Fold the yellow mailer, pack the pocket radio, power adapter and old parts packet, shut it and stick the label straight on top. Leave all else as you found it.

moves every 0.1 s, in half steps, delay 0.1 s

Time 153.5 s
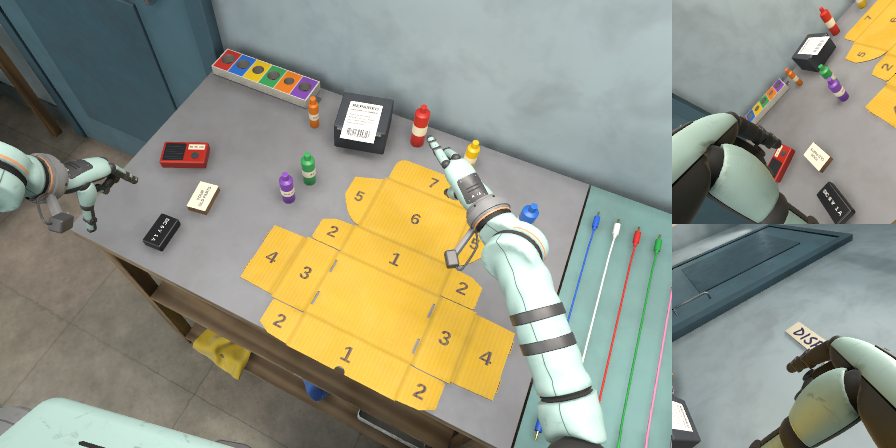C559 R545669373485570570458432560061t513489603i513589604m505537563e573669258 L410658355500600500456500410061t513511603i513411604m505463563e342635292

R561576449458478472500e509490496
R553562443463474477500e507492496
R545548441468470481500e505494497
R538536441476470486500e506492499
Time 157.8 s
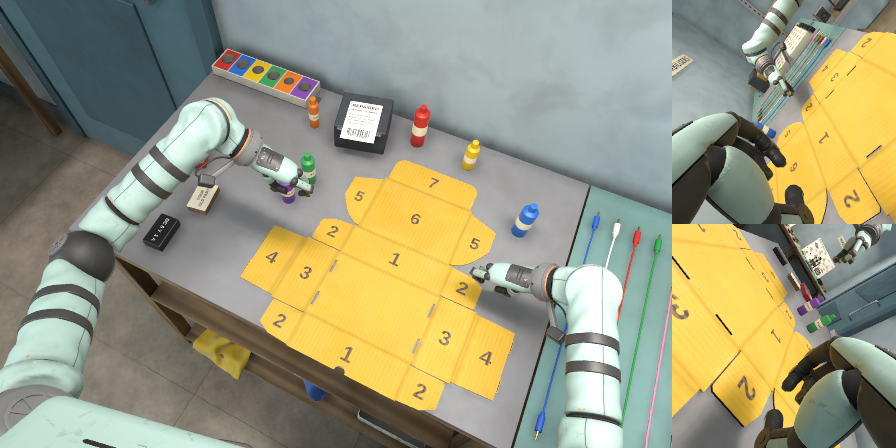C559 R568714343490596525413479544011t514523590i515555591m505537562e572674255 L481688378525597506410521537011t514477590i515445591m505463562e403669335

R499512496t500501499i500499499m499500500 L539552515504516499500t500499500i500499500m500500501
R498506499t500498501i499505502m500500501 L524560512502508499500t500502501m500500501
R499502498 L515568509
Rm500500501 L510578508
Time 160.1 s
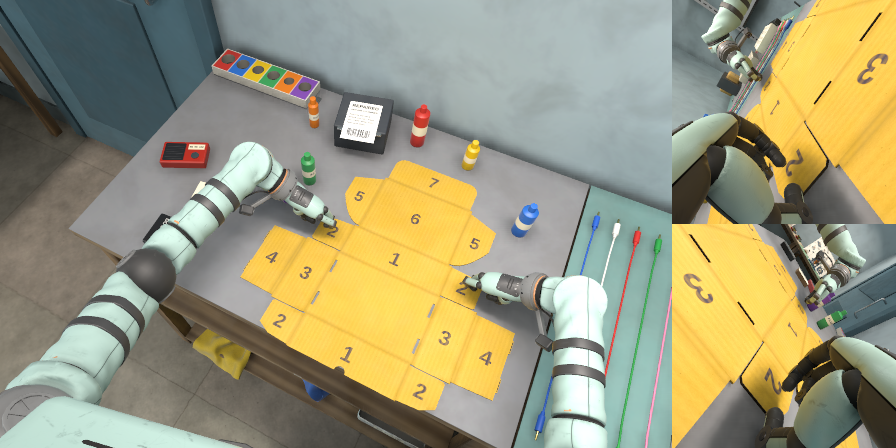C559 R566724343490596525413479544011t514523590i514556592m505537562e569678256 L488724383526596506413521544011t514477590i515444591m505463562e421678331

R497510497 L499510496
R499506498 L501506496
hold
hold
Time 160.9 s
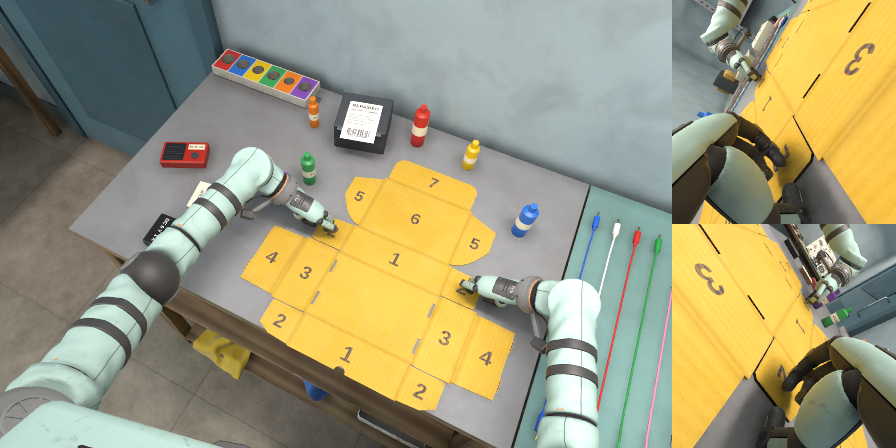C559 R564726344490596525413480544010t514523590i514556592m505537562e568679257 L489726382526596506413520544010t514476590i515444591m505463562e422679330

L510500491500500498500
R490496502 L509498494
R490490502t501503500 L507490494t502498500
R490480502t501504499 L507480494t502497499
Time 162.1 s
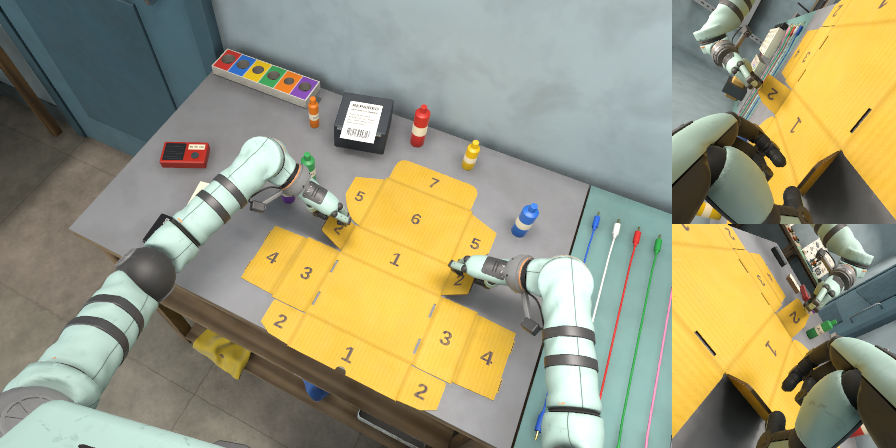C559 R556711348490596525413480544009t512524588i514556592m505537562e569675258 L497711377526596507413520544010t513476588i515444591m505463562e422676331

R457492517t503504499 L540494477t502496500
R459504517t502500501 L537504476t502499502
R461516516t502498503 L535516476t501502503
R459530517t501495504 L539530475t501505504
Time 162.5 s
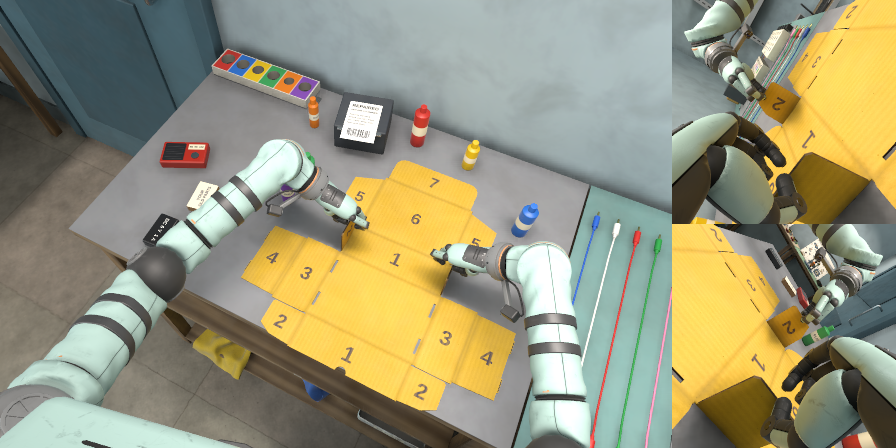C559 R548711352490596525413479544003t515531585i514556592m505537562e565676262 L506711373526596506413521544004t515470586i515444591m505463562e426677330

R456536520t500494505 L542536477t500506504
R461544516t500494504 L538544478t500506504
R468544512 L530546480t500505503
R481528505t499496502 L515528488
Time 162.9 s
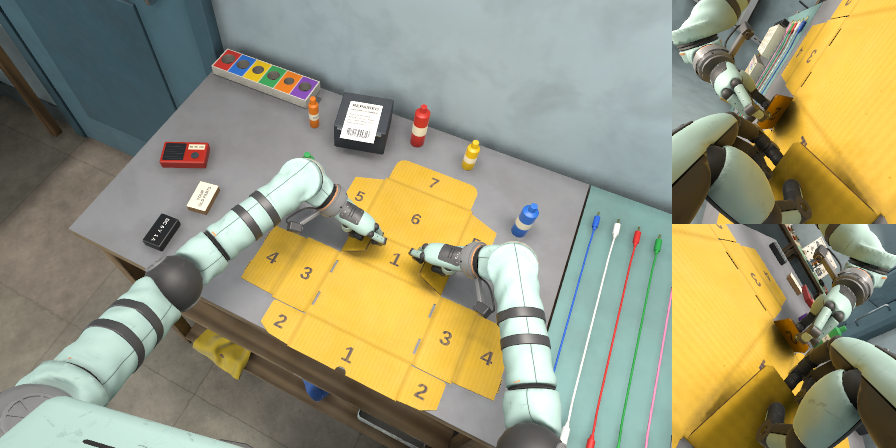C559 R540720356490596525413479544009t516525590i514556592m505537562e558679266 L514720369526596506413521544010t515476590i515444591m505463562e434680327

R492508500 L503508495t500503501
Lt499502501
R499492498 L497492497
R505464495t499499500 L494464500
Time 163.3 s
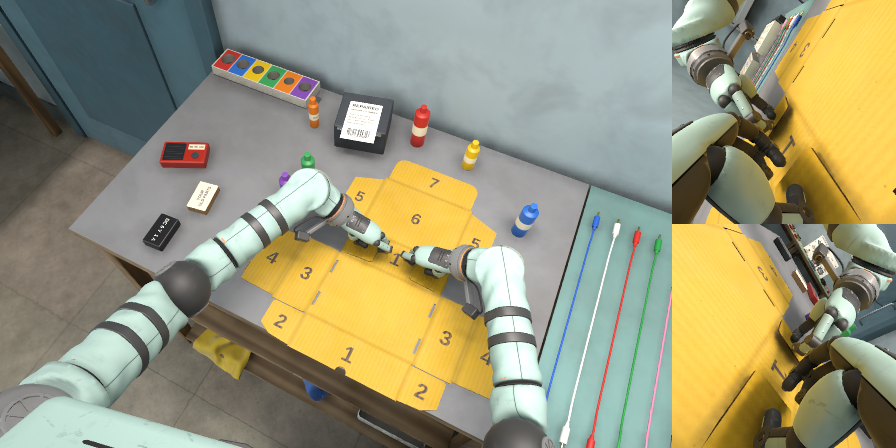C559 R538723357490596525413479544012t515522592i514556592m505537562e557679266 L516723368526596506413521544012t515478591i515444591m505463562e434680326

R510434491t499500500e528476495 L488434503t499500500
R523418484e537468490 L473418509
R535420475t500501499e540470486 L458420513t500498499
R535444458499500502500t500502499 L447444503498500500500t500498499
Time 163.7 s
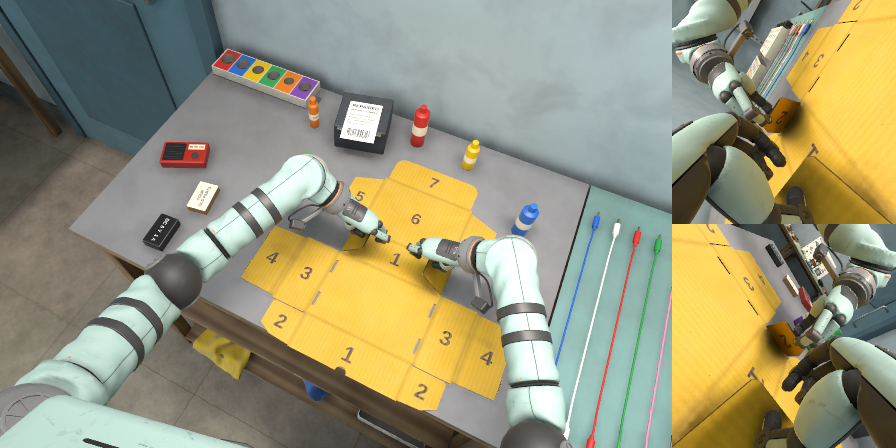C559 R542709355490596525413479544012t514521592i514556592m505537562e565674263 L512710370526596507413521544013t514479592i515444591m505463562e427676330

R526472442497500503500 L439472487496502501500e440502509
R514488420495498503500 L427488465494502501500
R503492400493496504500 L418492445493502504500
R494494390491498504500 L414494431491502504500
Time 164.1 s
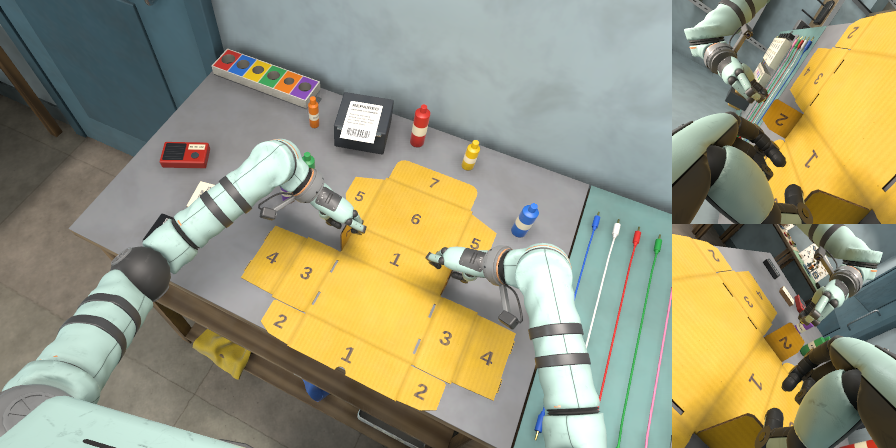C559 R547704341489597523413479544011t514523591i514556592m505537562e576676248 L497704366525597504413521544011t514477591i515444591m505463562e409679330

R493498386489498507500 L413496425489502505500
R492510382487496507500 L408510425487504505500
R492526380487496507500 L408526423487504505500
R488544388489496507500 L416542424487504505500
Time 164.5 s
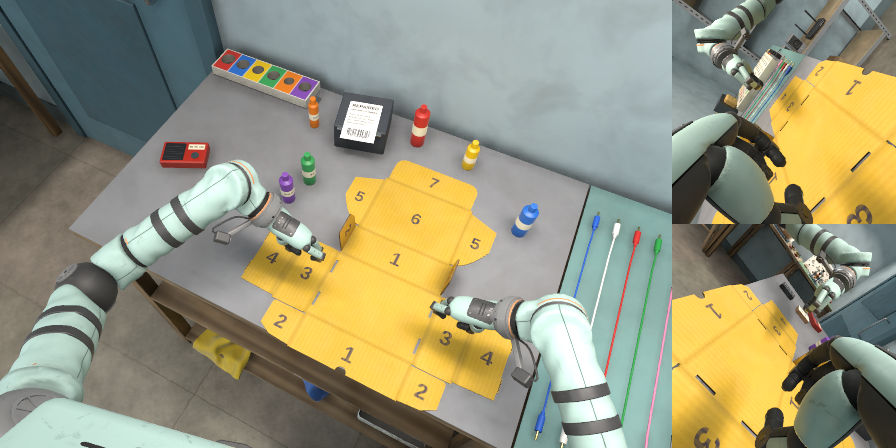C559 R545705316485598516413479545011t514523591i514556592m505537562e584679227 L478705350521598497413520544011t514477591i515444591m505463562e387683323

R487558400491496504500 L429556432489504505500
R486574429493498504500 L451574447
R489578457 L472580464
R493550481 L487550483
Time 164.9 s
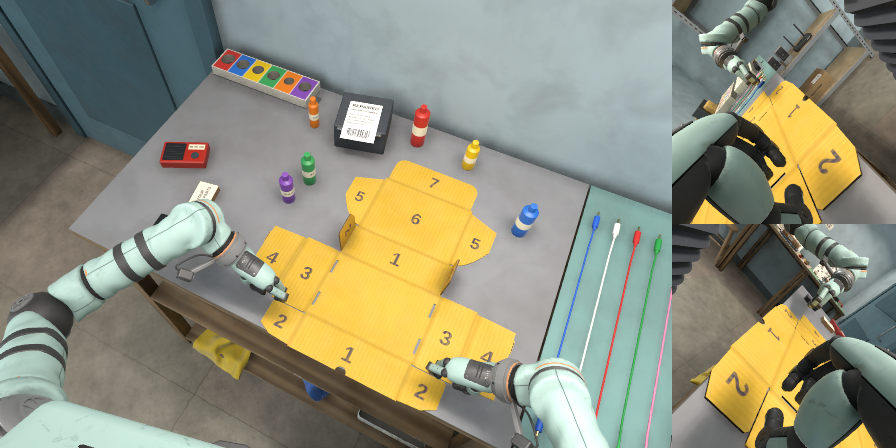C559 R542719297481598510413479545011t514523591i514556592m505537562e582685212 L464719336519598491413521544011t514477591i515444591m505463562e377690312

L497516495
R500500498
hold
hold
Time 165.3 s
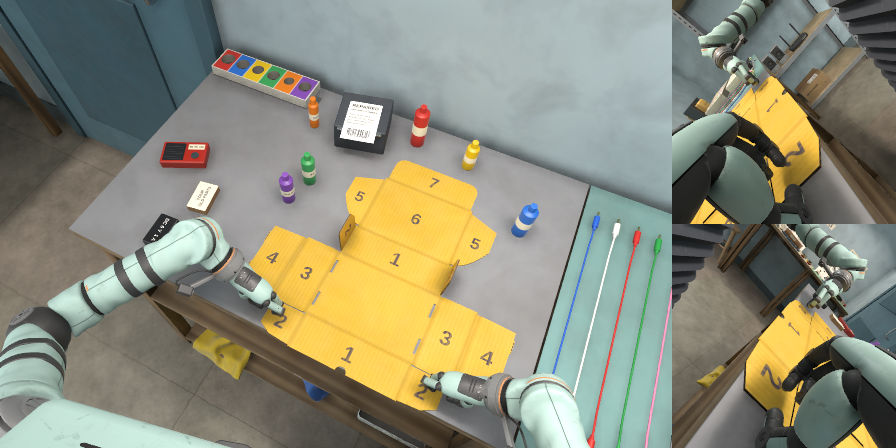C559 R542724296481598510413479544011t514523591i514556592m505537562e581686212 L464724335519598491413521544011t514477591i515444591m505463562e377690311

hold
R500502498 L500502500
R500508500 L500508500e509512494
R500512500 L501510498
R496510501 L503510495
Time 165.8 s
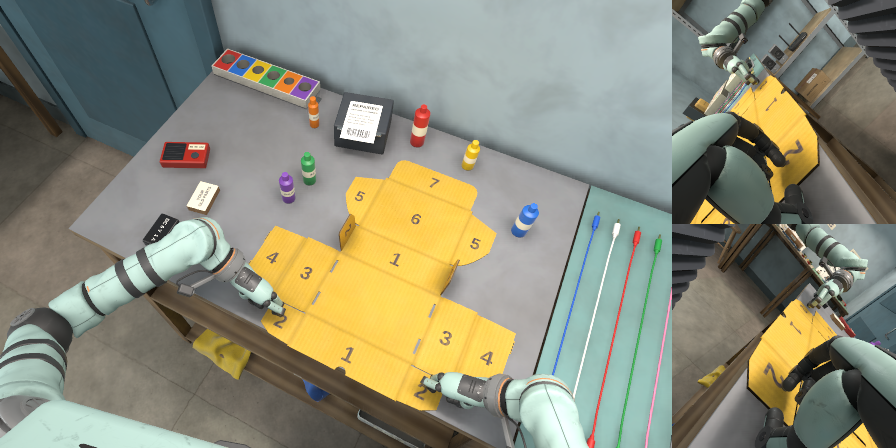C559 R542725296481598510413479544011t514523591i514556592m505537562e581687212 L464725335519598491413521544011t514477591i515444591m505463562e378692310

R485504506 L512506491
R476502510 L523502486
R482502509 L518502489t501500500
R490502502 L511502493
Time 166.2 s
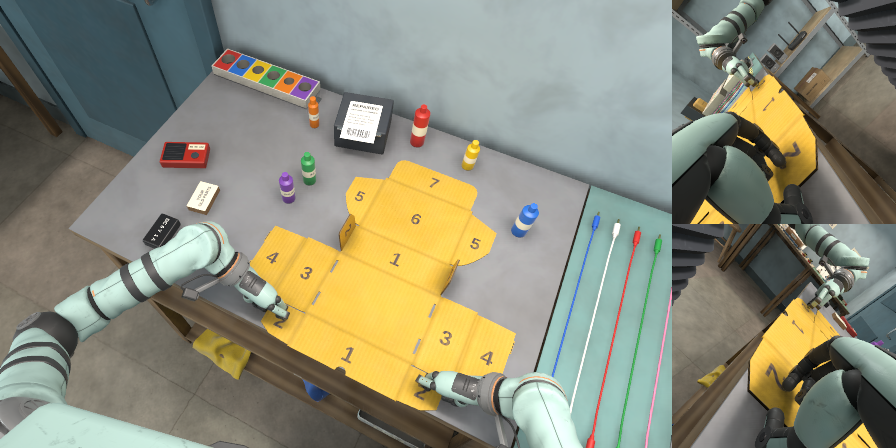C559 R540726297482598510413480545013t514520591i514556592m505537562e580687214 L466726334518598492413520545014t514480591i515444591m505463562e379693311

R492498502 L509498494
R492490502500498502500t500504499 L509492494t501496499
R490480502t500505499 L509482494t500495498
R490470501t500507497 L508470492t500494497
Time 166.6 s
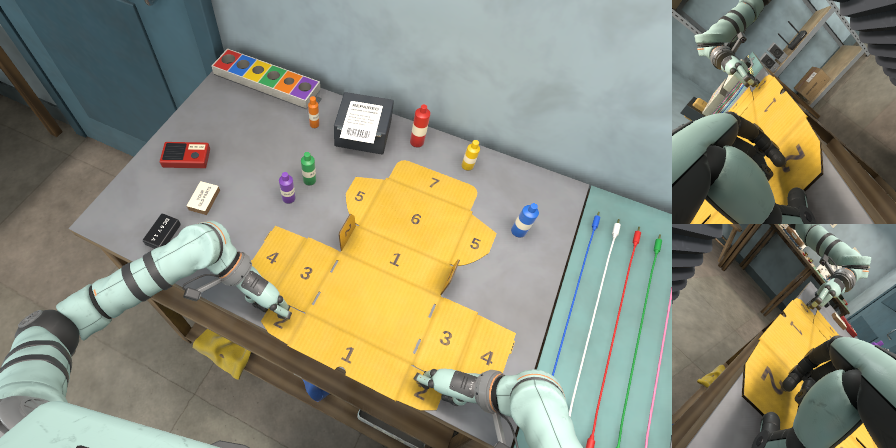C559 R539725297482598509413479544016t515518593i514556592m505537562e581687214 L467725334518598491413520544015t515481592i515444591m505463562e379692311

R486464502t500509497 L512462489t499492496
R481460505t500510496 L515460488t499491496
R473462509t500511495 L523462484t499490495
R468464512t500512495 L528464482t500490496
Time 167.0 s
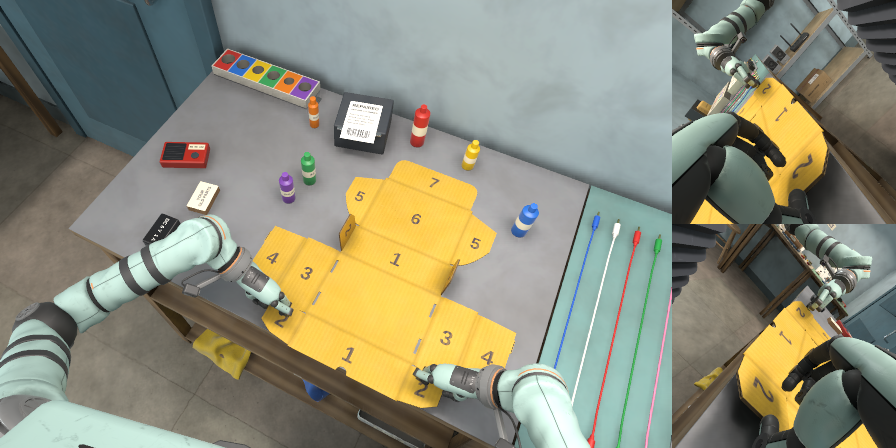C559 R538717298482598510413480544016t514518592i514556592m505537562e583683216 L469717333518598492413520544015t514481591i515444591m505463562e379689315

R463470516t501512495 L534470481t500490497
R461478518t501509498 L539478482t501491498
R460486521 L540486479t501495500
R459492519t501501502 L540492477t501499502
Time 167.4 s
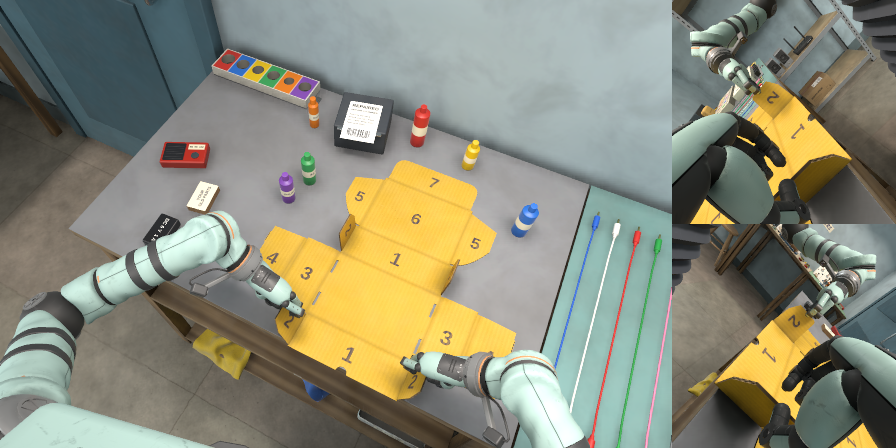C559 R531711302482598510413479544005t514529586i514556592m505537562e582682222 L476711329518598491413520544005t514471585i515444591m505463562e384688318

R461502516t501498504 L538504478t500502503
R461516516t501495504 L536516478t500505504
R457530519t501493505e469534524 L538530478t500507505e536532489
R456536520t501494503 L542538479t500506504
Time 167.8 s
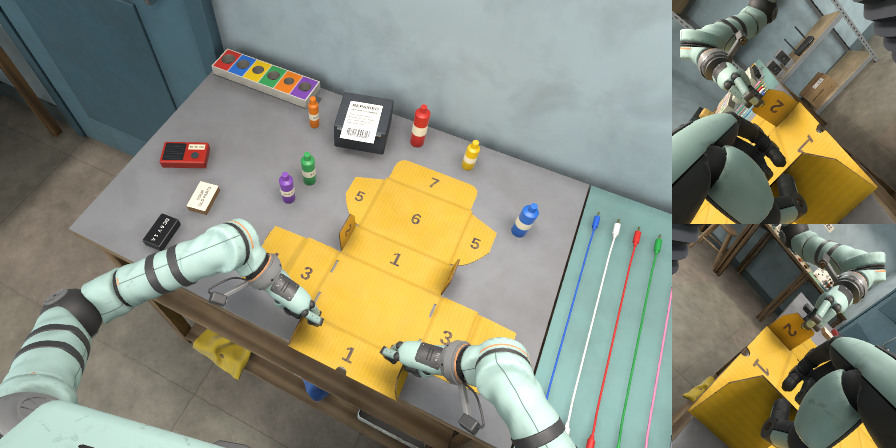C559 R522713306481598509413479544006t515528589i514556592m505537562e578687228 L484713325518598491413521544006t514472588i515444591m505463562e391692318

R461544516t500495503 L538546478t500505503
R468546512t500496502 L530546482
R481528507t500497501 L515528488t500503501i500501500
R492508502 L505506495
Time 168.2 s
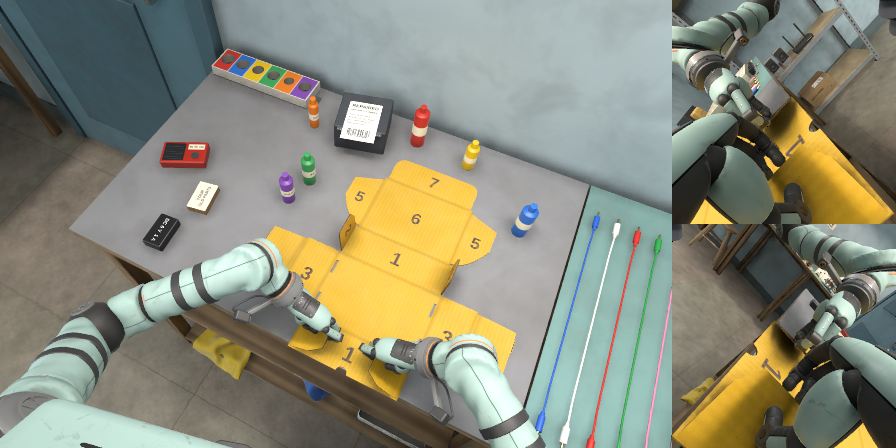C559 R515723310481598509413479544011t515523591i514556592m505537562e572693231 L492723321518598491413521545011t514477591i515444591m505463562e397697314

L500498498
R500492498 L498492499
R505464495 L494466501
R510434491t499500500 L489436505t501500500
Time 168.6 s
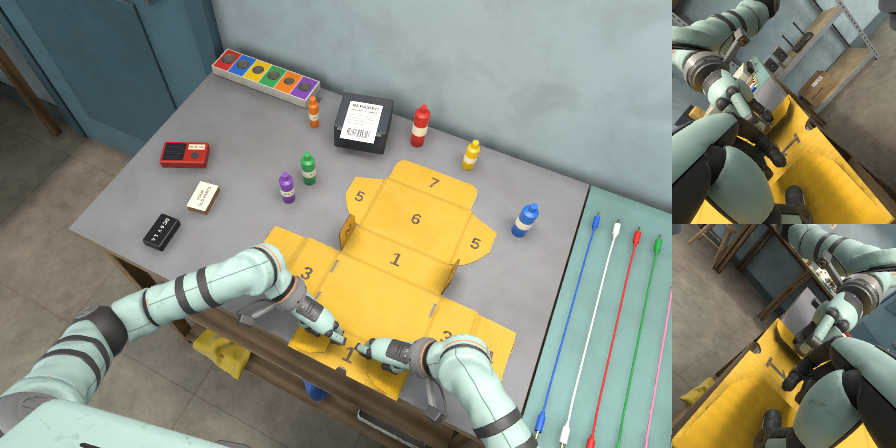C559 R514722310481598510413479544012t515521591i514556592m505537562e573691232 L492722321519598491413521544012t514478591i515444592m505463562e397696316

R523422486 L476420510
R543422481t499501499 L458420521t500499499
R576444482 L440444548e459462517
R605470490 L429472578e458468507
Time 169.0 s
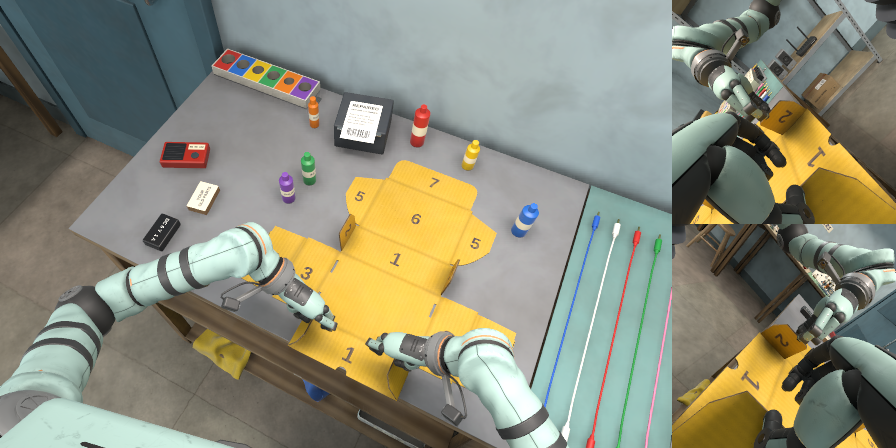C559 R522706307481598510413479544012t514522591i514556592m505537562e582681228 L485706325519598491413521544012t515478591i515444592m505463562e389687321

R628486498t500501500e523474469 L423486601e465468509
R639496503 L420494614
R637510504 L422508615
R627524504 L428524605
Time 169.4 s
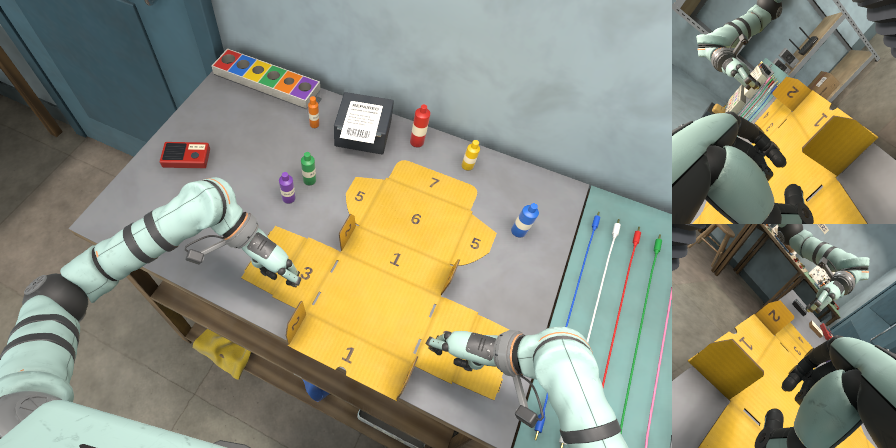C559 R550704307481598510413478544011t514523591i514556592m505537562e586676223 L468704348519598491413521544012t514478590i515444592m505463562e383680323

R605542506 L442542587
R583556508 L458556569
R550572508 L479572545
R521580509 L494580524
